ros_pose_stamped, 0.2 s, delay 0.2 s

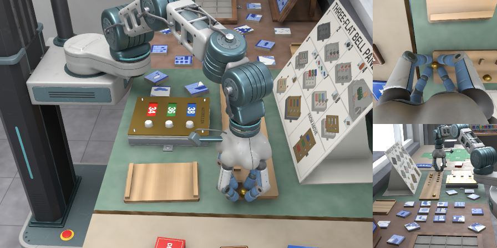R 505 -496 29, 0 0 -100, 69 73 0, 25, tips 0 -22 158, 22 0 158, 0 22 158, -22 0 158. Base. Camera 457 -1209 725, -7 80 -59, 100 7 -3
pose: {position: {x: 0.5047, y: -0.4958, z: 0.0291}, orientation: {x: 0.370, y: 0.929, z: 0.001, w: 0.001}}
gripper: {position: 0.0254}
thumb: {thumb_x: 0.0000, thumb_y: -0.0223, thumb_z: 0.1575}
index: {index_x: 0.0220, index_y: 0.0000, index_z: 0.1576}
middle: {middle_x: 0.0000, middle_y: 0.0221, middle_z: 0.1577}
ring: {ring_x: -0.0224, ring_y: 0.0000, ring_z: 0.1579}
base: {forward: 0.0000, left: 0.0000, turn_left: 0.000}

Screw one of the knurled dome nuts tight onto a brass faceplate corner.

pose: {position: {x: 0.4755, y: -0.4961, z: 0.0289}, orientation: {x: 0.362, y: 0.932, z: 0.003, w: 0.001}}
gripper: {position: 0.0253}
thumb: {thumb_x: 0.0000, thumb_y: -0.0219, thumb_z: 0.1577}
index: {index_x: 0.0222, index_y: 0.0000, index_z: 0.1577}
middle: {middle_x: 0.0000, middle_y: 0.0221, middle_z: 0.1579}
ring: {ring_x: -0.0225, ring_y: 0.0000, ring_z: 0.1580}
base: {forward: -0.0001, left: 0.0000, turn_left: 0.000}
